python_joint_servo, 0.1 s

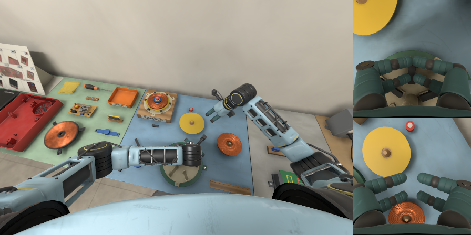R joints 19 42 -27 107 48 -82 85, 491 -221 116, 28 21 -94, 60 -80 0, 15, tips 19 -15 109, 19 16 109, -19 16 109, -19 -16 109. L joints 39 7 -93 97 16 -81 138, 337 -98 29, 39 -15 -91, -69 -70 -18, 0, tips 19 7 107, 19 -7 107, -19 -10 110, -19 9 110. Torso joints 786. Base. Head -4 57. Camera 123 -6 672, 54 -3 -84, -6 -100 0
right.servo_j([0.325, 0.728, -0.472, 1.875, 0.834, -1.430, 1.488])
right.gripper.move(0.015)
right.move_thumb(0.019, -0.015, 0.109)
right.move_index(0.019, 0.016, 0.109)
right.move_middle(-0.019, 0.016, 0.109)
right.move_ring(-0.019, -0.016, 0.109)
left.servo_j([0.689, 0.114, -1.618, 1.689, 0.274, -1.411, 2.404])
left.gripper.move(0.000)
left.move_thumb(0.019, 0.007, 0.107)
left.move_index(0.019, -0.007, 0.107)
left.move_middle(-0.019, -0.010, 0.110)
left.move_ring(-0.019, 0.009, 0.110)
torso.move(0.786)
base.move(0.000, 0.000, 0.000)
head.move(-0.064, 0.995)

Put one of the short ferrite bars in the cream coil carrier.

right.move_index(0.019, 0.015, 0.109)
right.move_ring(-0.019, -0.015, 0.109)
left.servo_j([0.685, 0.152, -1.547, 1.675, 0.419, -1.335, 2.325])
left.move_thumb(0.019, 0.003, 0.104)
left.move_index(0.019, -0.001, 0.102)
left.move_middle(-0.019, 0.001, 0.102)
left.move_ring(-0.019, -0.001, 0.102)
head.move(-0.061, 0.996)
